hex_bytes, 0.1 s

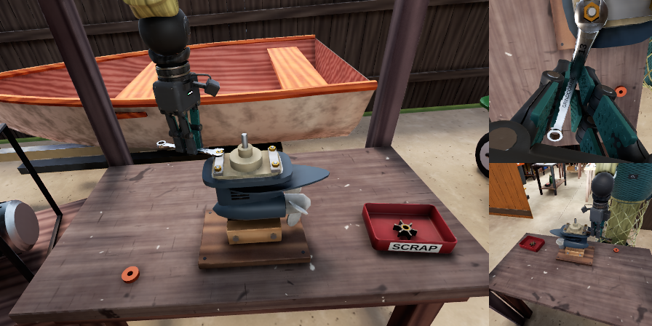R -147 297 528, -1 100 -1, -37 -1 -93, 13. Base. Camera 553, -4 56 83, 100 7 0

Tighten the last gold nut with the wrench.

7FE7C77FC7FF8068C6FFF800800800
